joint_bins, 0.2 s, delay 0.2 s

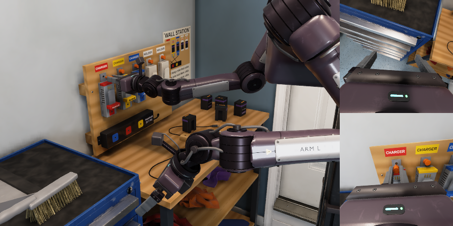R joints 24 7 -32 69 41 -9 16, 737 -195 350, 97 -26 0, -26 -97 0, 16. L joints -42 2 22 129 -31 -42 22, 364 304 218, 65 -1 -76, 0 -100 1, 110. Torso joints 945. Base. Camera 68 941 719, 33 -87 -37, -94 -34 -3

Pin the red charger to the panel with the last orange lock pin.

131 127 129 123 126 129 130 0 128 128 128 128 128 128 128 255 128 128 128 128
